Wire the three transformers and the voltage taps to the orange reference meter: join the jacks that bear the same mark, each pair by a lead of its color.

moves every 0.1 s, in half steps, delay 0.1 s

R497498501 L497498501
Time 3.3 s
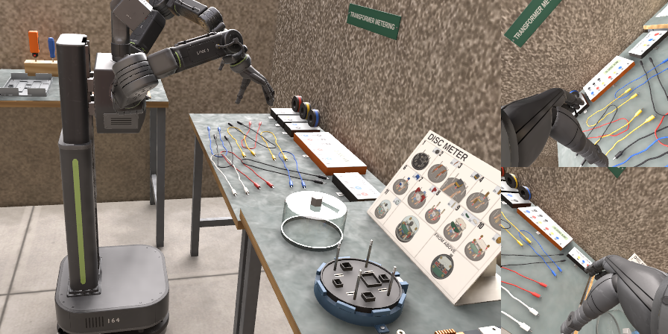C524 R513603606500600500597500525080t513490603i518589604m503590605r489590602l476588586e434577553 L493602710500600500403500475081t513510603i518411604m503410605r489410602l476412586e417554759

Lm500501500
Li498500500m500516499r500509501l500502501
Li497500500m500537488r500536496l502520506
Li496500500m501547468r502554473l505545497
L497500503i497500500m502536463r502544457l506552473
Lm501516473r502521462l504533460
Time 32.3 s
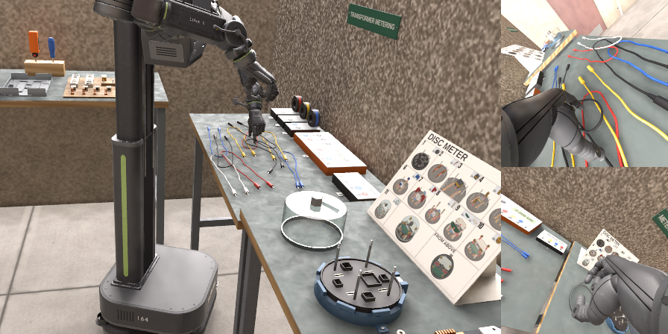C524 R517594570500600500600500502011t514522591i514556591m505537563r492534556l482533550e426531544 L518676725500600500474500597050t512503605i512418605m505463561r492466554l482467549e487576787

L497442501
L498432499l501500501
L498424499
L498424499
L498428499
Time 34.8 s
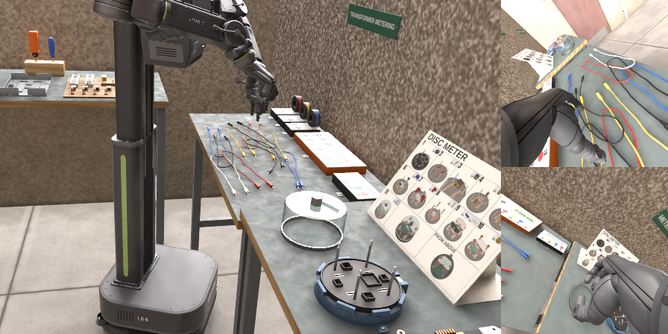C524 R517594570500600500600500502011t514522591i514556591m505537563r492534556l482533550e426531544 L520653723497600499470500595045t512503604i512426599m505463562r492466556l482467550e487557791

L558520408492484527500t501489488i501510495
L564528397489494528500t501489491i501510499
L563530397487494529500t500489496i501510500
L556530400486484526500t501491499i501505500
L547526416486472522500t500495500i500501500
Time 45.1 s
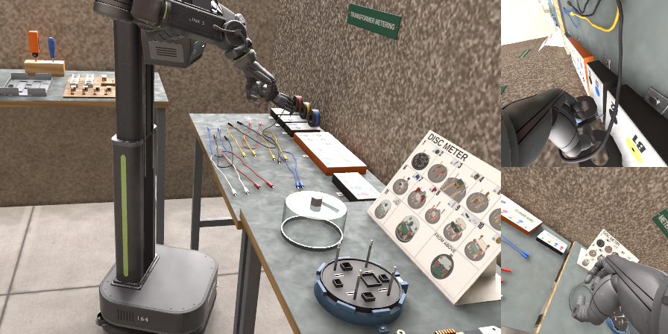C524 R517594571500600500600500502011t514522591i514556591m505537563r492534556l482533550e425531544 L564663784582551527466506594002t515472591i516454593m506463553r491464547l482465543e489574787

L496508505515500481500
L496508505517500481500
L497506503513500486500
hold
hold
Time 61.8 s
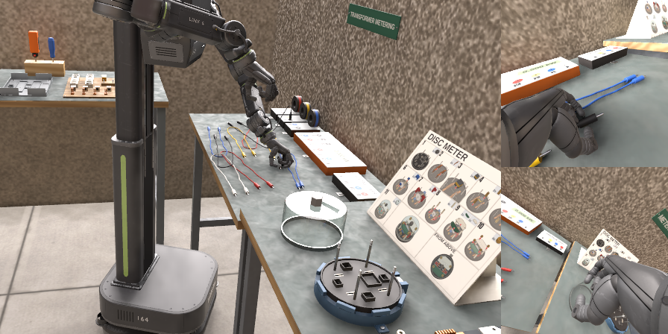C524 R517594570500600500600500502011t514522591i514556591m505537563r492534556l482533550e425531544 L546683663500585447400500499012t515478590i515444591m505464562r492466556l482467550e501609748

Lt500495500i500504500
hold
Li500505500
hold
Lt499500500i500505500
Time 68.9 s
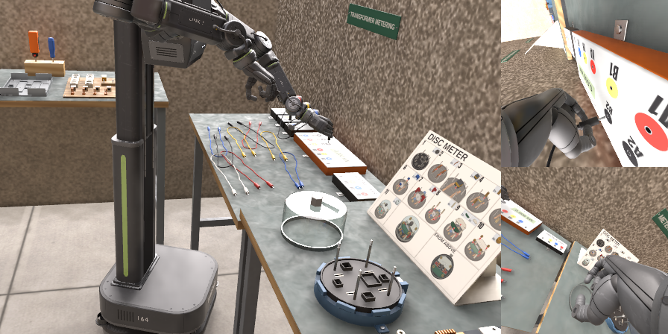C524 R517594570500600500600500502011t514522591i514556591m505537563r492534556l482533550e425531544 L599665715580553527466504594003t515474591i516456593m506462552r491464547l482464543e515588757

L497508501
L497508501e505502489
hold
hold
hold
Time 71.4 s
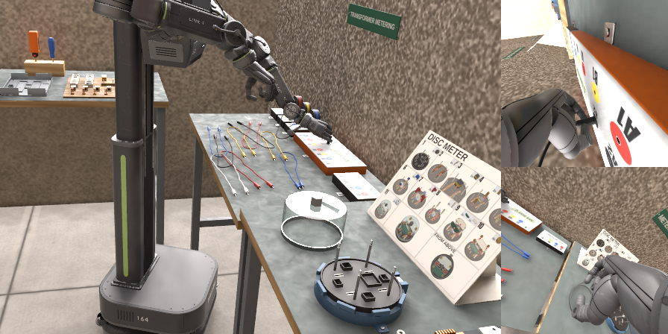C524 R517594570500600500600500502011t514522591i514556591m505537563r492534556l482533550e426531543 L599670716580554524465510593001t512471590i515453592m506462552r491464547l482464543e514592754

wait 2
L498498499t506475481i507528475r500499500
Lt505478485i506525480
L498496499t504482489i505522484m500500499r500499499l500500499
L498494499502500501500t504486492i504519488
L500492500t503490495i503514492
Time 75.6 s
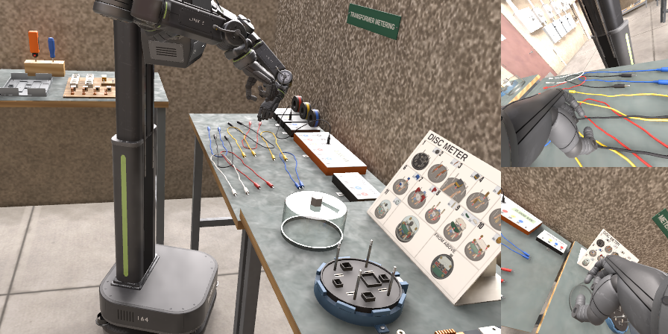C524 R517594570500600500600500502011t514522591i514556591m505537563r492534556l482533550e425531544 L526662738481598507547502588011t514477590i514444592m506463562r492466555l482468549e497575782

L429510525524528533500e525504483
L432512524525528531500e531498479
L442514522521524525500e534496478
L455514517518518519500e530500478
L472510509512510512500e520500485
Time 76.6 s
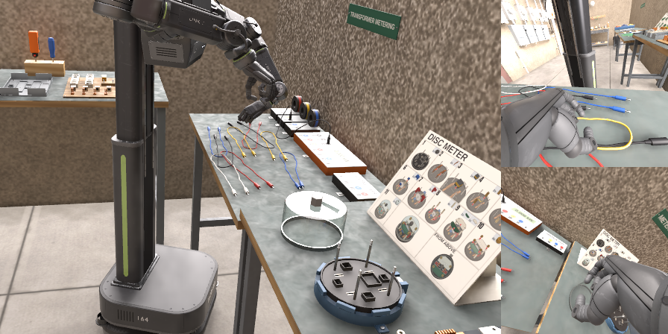C524 R517594570500600500600500502011t514522591i514556591m505537563r492534556l482533550e425531544 L507666745460584536567500575011t514477590i514444592m506463562r492466555l482468549e504576777

B493512492
B486524483
B480536475
B475546469
L496502509498500499500 B472552465
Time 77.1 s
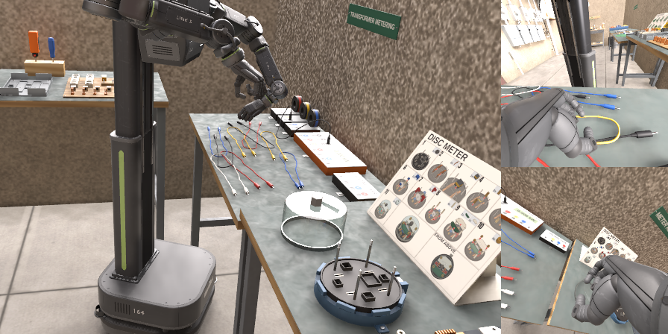C524 R507594577500600500600500496011t514522591i514556591m505537563r492534556l482533550e416531554 L507665752462584538571500571011t514477590i514444592m506463562r492466555l482468549e505576783

B471555463
L501500498 B472553463
B475548467
B479539473
B485528480
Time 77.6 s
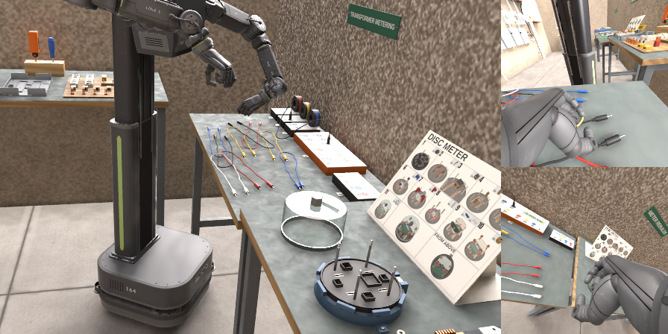C524 R485593599501600500599499484011t514522591i514556591m505537563r492534556l482533550e392531586 L508666773467585542579500561011t514477590i514444592m506463562r492466555l482468549e510576802

B492515489
hold
hold
hold
hold
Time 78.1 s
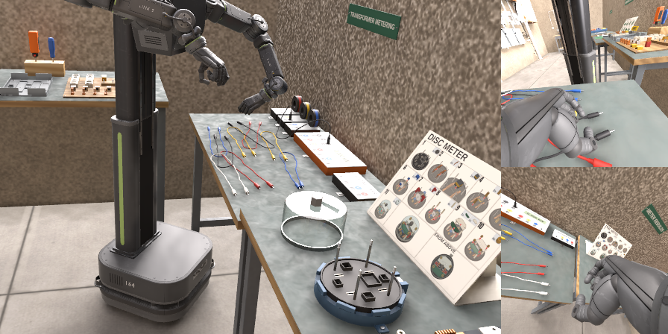C524 R481594603500600500598500481011t514522591i514556591m505537563r492534556l482533550e386531596 L508666775468585543581500559011t514477590i514444592m506463562r492466555l482468549e512576808

hold
hold
hold
hold
hold
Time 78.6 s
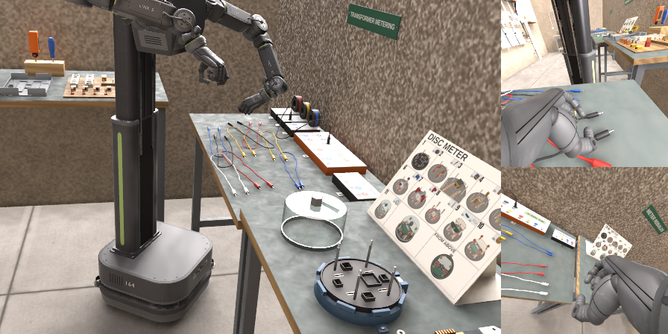C524 R481593603500600500598500481011t514522591i514556591m505537563r492534556l482533550e386531596 L508666776468585543581500559011t514477590i514444592m506463562r492466555l482468549e512576808

hold
hold
hold
L497516503
L494532504e511510481
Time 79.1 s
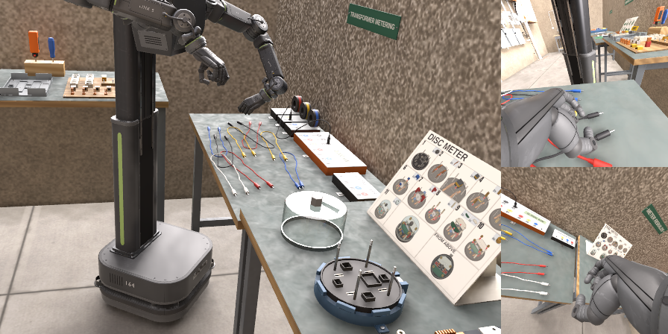C524 R481594603500600500598500481011t514522591i514556591m505537563r492534556l482533550e386531596 L508666776469585543581500559011t514477590i514444592m506463562r492466555l482468549e512576808

L495544502e512516475
L497544503
L497530501
hold
hold
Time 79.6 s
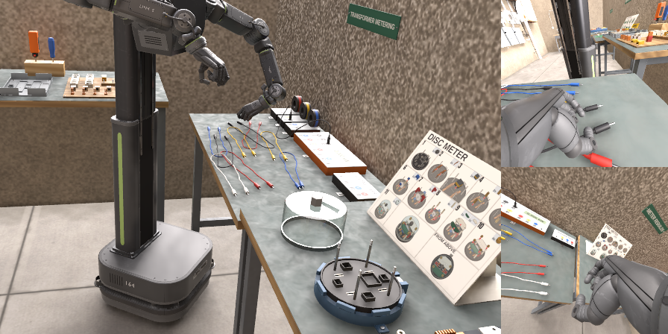C524 R481594603500600500598500481011t514522591i514556591m505537563r492534556l482533550e386531596 L508674776468584543581500559011t514477590i514444592m506463562r492466555l482468549e513580803

hold
hold
L489520515
L481540527
L477554531
L479552526
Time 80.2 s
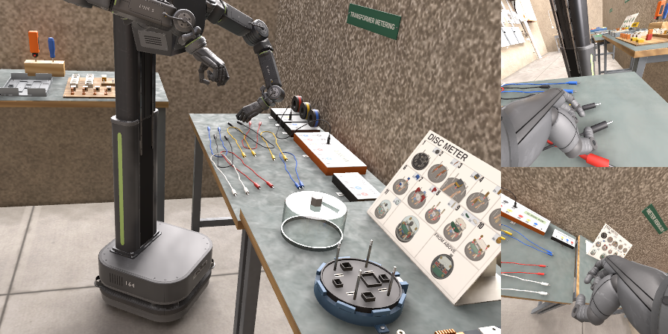C524 R481594603500600500598500481011t514522591i514556591m505537563r492534556l482533550e386531596 L506677778468585543581500559011t514477590i514444592m506463562r492466555l482468549e513582803

L486536516
L493518506
hold
L499504502m499500501
hold
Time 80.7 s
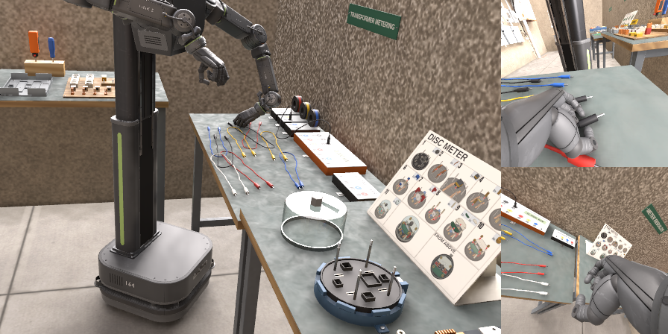C524 R481594603500600500598500481011t514522591i514556591m505537563r492534556l482533550e386531596 L504683781468585543581500559011t515477590i515444591m506463562r492466555l482468549e511586802

hold
Li499499501
hold
Lt499498501i500502501
Lt499495501i500504501
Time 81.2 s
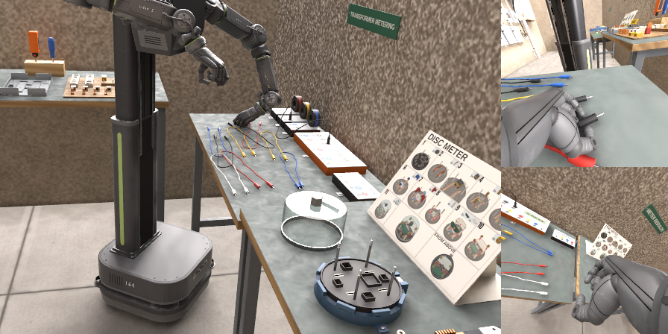C524 R481594603500600500598500481011t514522591i514556591m505537563r492534556l482533550e386531596 L504683781469585543581500559011t515477590i515444591m505464562r492466555l482468549e511586802

hold
Lt499496500i500505500
Li500505500
hold
Lt499503500i501504500
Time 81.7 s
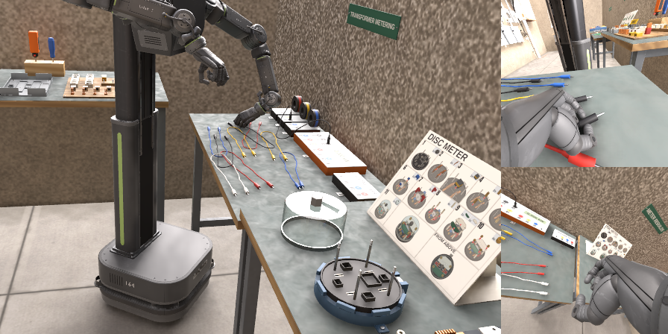C524 R481594603500600500598500481011t514522591i514556591m505537563r492534556l482533550e386531596 L504683781469585543581500559005t516473591i515449591m505464562r492466555l482468549e512586802

Li501504500
Lt499501500i500500501
Lt499497499i500501499m500500499r500500499l500499500
Lt499493498i500504498m500500497r500500497l500499498
Lt500491497i501507496l501500498
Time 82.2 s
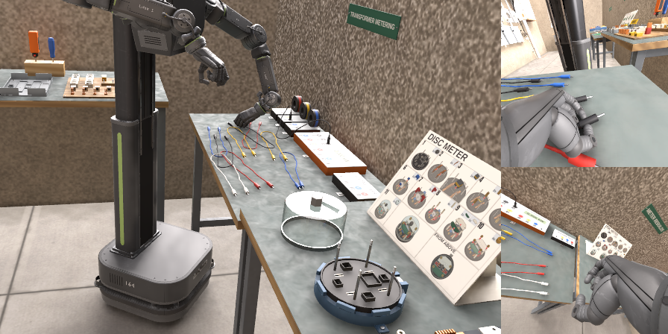C524 R481594603500600500598500481011t514522591i514556591m505537563r492534556l482533550e386531596 L504683781469585543581500559004t516474590i516452591m505463562r492466555l482468549e511586802

Lm500500497l501500498
L499494502i501507497m500500497r500500498l501499498
L499484502r500500498l500500498
L499470502t500492497m500500497r500500498l500500498
L497458501t500495498i501505498r500500498l500500498
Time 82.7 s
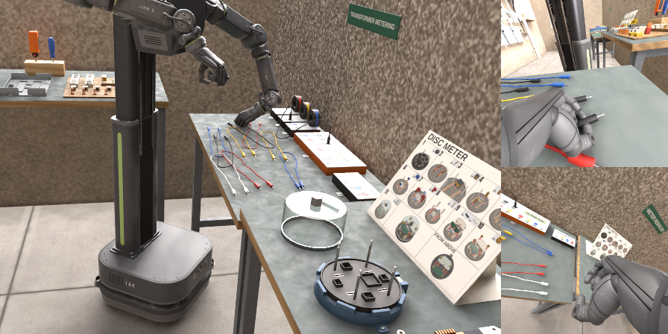C524 R481594603500600500598500481011t514522591i514556591m505537563r492534556l482533550e386531596 L504683781469585543581500559002t515472590i516453591m505463557r492466552l483466546e511585802

L497452501t500497499i501503499m501500498r500500498
L497454501m500499498r500499498l500499499
L497468501m500499499
hold
hold
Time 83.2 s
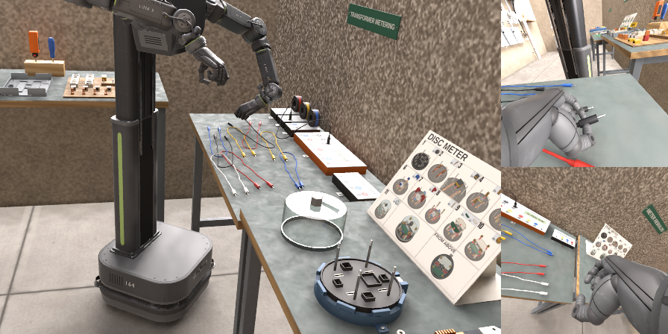C524 R481594603500600500598500481011t514522591i514556591m505537563r492534556l482533550e386531596 L504674781469585543581500559003t515473590i516452592m505463554r492465549l482466544e511579807

hold
L512492492494494495500t500496498i500505497
L526484486489488491500t501493497i501507496r499499499
L547474475481480485500m500500499l500499499
L559470467476476480500t501492497i501507496
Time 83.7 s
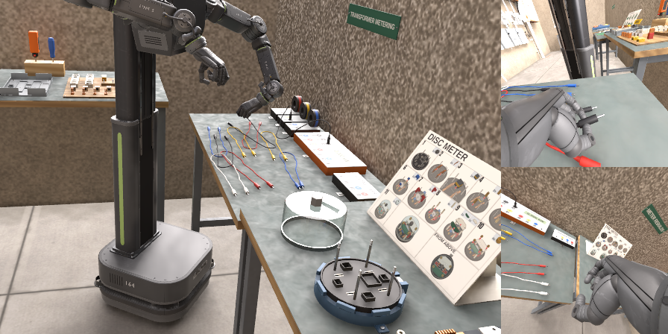C524 R481594603500600500598500481011t514522591i514556591m505537563r492534556l482533550e386531596 L507672779470587538578500562002t515472590i516453591m505462554r492465548l482466544e510578809

L565470464473472477500r500499499
L566472462474472475500
L566474462474472475500t501491496i502509495
L566476462475472473500t501489495i502510494
L566478462476470471500t502487494i503512493
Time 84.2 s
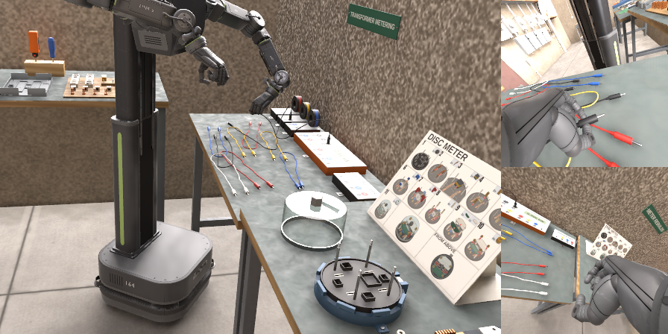C524 R481594603500600500598500481011t514522591i514556591m505537563r492534556l482533550e386531596 L521666770480597515564501577002t515472590i516453591m505462553r491464547l482465543e508573813

L566480462477470470500t502486493i501513492
L564482461479470469500t503485492i502514491
L565482459479470469500t502484491i503515490
L563484458482470468500t503484491
L565484459482470468500
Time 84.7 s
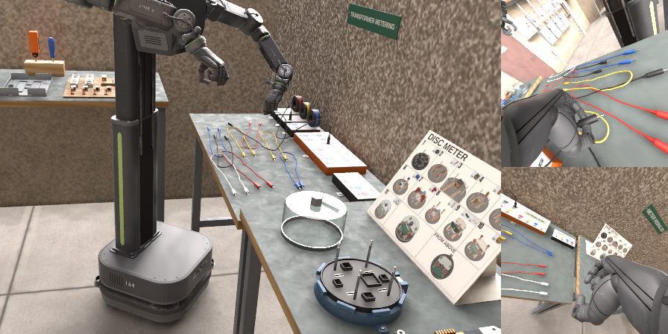C524 R481594603500600500598500481011t514522591i514556591m505537563r492534556l482533550e386531596 L537662761501600497546502589001t514471590i516453591m505462553r491464547l482465543e506571816

L563486458484470467500
L563486458485472465500
L563486458488472464500e503498497
L563486458490470465500
L562486456490470465500
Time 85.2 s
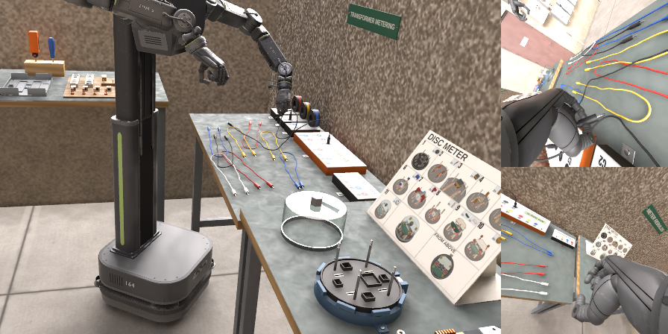C524 R481594603500600500598500481011t514522591i514556591m505537563r492534556l482533550e386531596 L552659752527596490526503596001t515471590i516453591m505462553r491464547l482465543e505571817

L562488456492470464500
L562488456492470464500
L561488453495470463500
L562488451495470463500
L564486452498472462500
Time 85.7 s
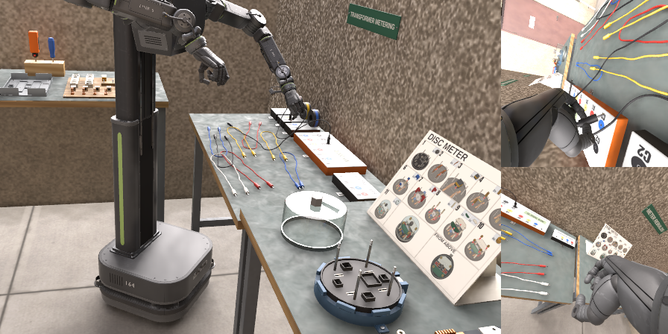C524 R481594603500600500598500481011t514522591i514556591m505537563r492534556l482533550e386531596 L566657742552585494505504600001t515471590i516453591m505462553r491464547l482465543e509572812

L564488457500470462500
L566488457504470462500e544500432
L563488458506470463500
L564490457506470463500
L563492454506470463500
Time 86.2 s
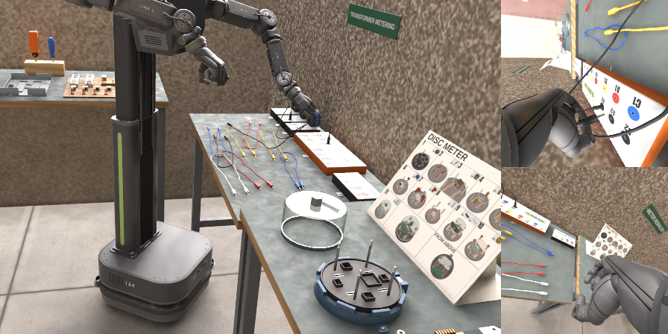C524 R481594603500600500598500481011t514522591i514556591m505537563r492534556l482533550e386531596 L582654733573568508484505599001t515471590i516453591m505462553r491464547l482465543e521569798

L563500454507470466500
L554522459507474470500
L541548468506480477500
L522566481505488485500e495566423
L509566491e490556440
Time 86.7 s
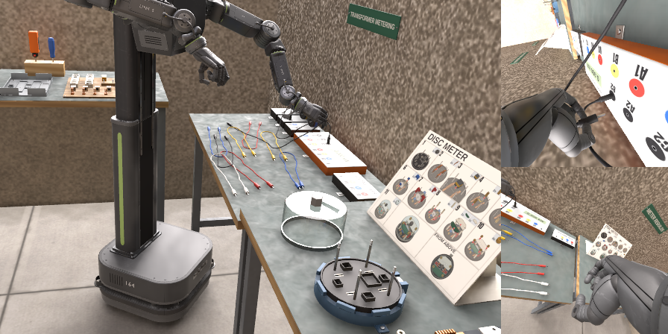C524 R481594603500600500598500481011t514522591i514556591m505537563r492534556l482533550e386531596 L594657725583549526467506594001t515471590i516453591m505462553r491464547l482465543e525578781

L500548500
L499524506
L500508515t501485493i502514492m500500499
L503502523t501490496i501510495r500500499l500500499
L505500528t501492497i501508496
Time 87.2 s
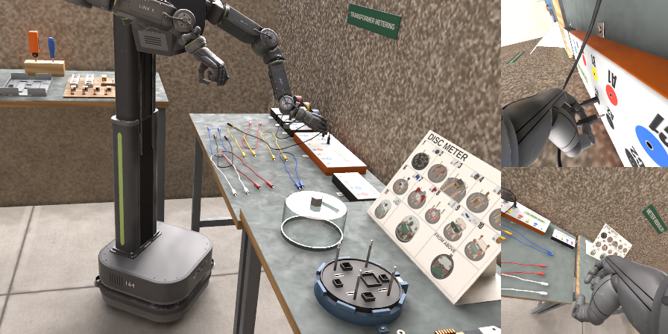C524 R481594603500600500598500481011t514522591i514556591m505537563r492534556l482533550e386531596 L595665726584547527466506594001t514471590i516453591m505462553r491464547l482465543e523586774

L505498527
L502498519
L501498507
L497498497
L497498492
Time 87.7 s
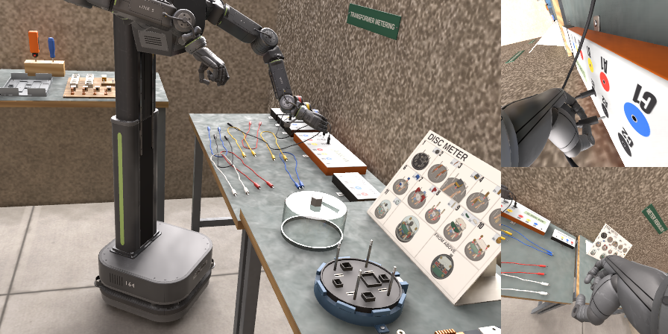C524 R481594603500600500598500481011t514522591i514556591m505537563r492534556l482533550e386531596 L596665729584548527466506594002t514472591i516453592m505462552r492464546l482465542e523586777

L496498494
L497498497
hold
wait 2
L499498497
L499498493
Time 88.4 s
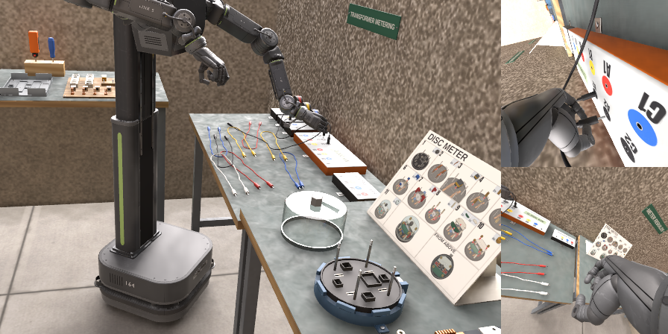C524 R481594603500600500598500481011t514522591i514556591m505537563r492534556l482533550e386531596 L596665728584548527466506594002t514472591i516453592m505462552r492464546l482465542e523586776

L499500493
L499502497
L498506499
L499508502
L497508501
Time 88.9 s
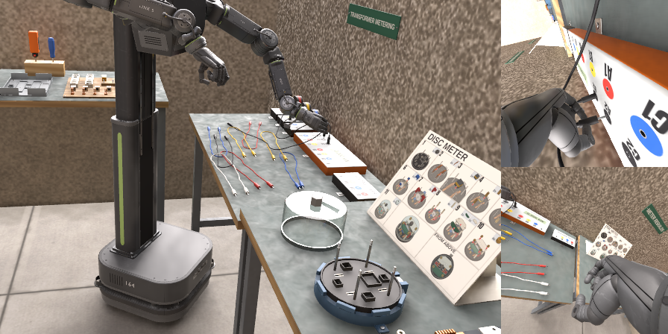C524 R481594603500600500598500481011t514522591i514556591m505537563r492534556l482533550e386531596 L596665727584548527466506594002t514472591i516453592m505462552r492464546l482465542e523586775

L499506502
L498504504493500501500
L499502506486500502500
L499500508486500502500
hold
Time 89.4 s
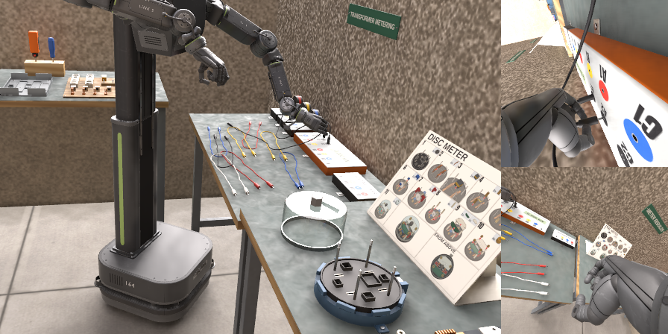C524 R481594603500600500598500481011t514522591i514556591m505537563r492534556l482533550e386531596 L596667727583549526466509594002t513472591i516453592m505462552r492464546l482465542e522588775

L498498504497500501500t502489495i502510495
Lt502491496i501508496
hold
Lt502490495i502510494r500500501l500500501
L499500502t503485492i503514491m500500501
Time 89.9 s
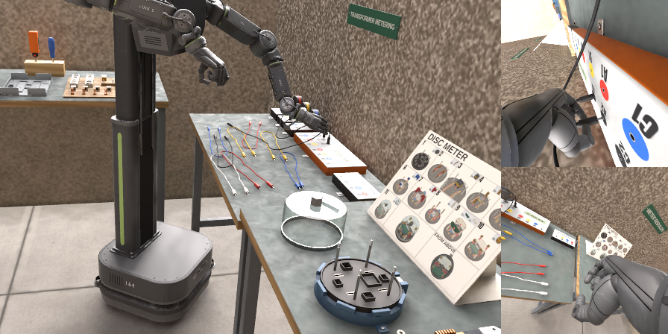C524 R481594603500600500598500481011t514522591i514556591m505537563r492534556l482533550e386531596 L596667727583551524466512593002t513472591i515453592m505462552r492464546l482465542e522588776

L501502503
L498504504498500499500t503485492
L498508504496500500500
L498512504490500502500t504482490i504516489r500500499
L500518504483500503500t504479487i504519486
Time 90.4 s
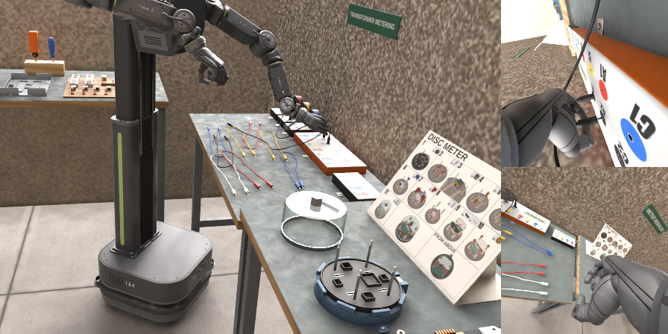C524 R481594603500600500598500481011t514522591i514556591m505537563r492534556l482533550e386531596 L596667728583551523466513593001t513472590i516453592m505462553r492464547l481465543e522588775

L498522504478500505500t505477485i505521484
L498522504475500506500t507475482i506523481
L498524504482500505500t508473479i506524478m500500499
L498520504489500504500t509472478i507525477
L497518503495500502500
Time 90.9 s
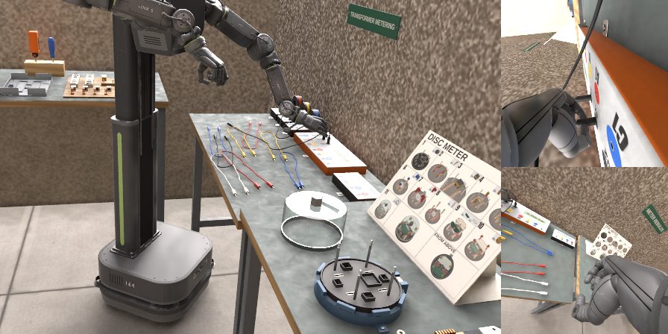C524 R481594603501600500598499481011t514522591i514556591m505537563r492534556l482533550e386531596 L596670728581556516465525590000t510470590i516454591m505462553r492464547l481465543e520592775

L497514503499502502500t509473479e501504489
L497506501513502500500
L498498499526500496500
L498496499524500496500
hold
